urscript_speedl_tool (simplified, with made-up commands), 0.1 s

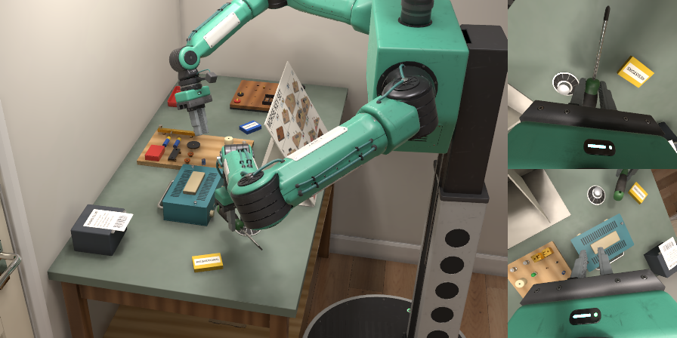R -152 1039 1768, 22 89 -40, -52 -25 -82, 22. L -43 1166 1496, 0 100 1, -83 0 -55, 26. Base. Camera 1245, 0 55 83, 100 0 0

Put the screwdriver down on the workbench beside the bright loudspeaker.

right: speedl(in_tool([-0.087, -0.046, 0.137, 0.70, -0.35, -1.55]), a=5)
right: rq_move(205)
left: speedl(in_tool([0.003, -0.001, 0.126, 0.00, 0.00, 0.00]), a=5)
left: rq_move(255)
set_base([0.000, 0.000, 0.00])
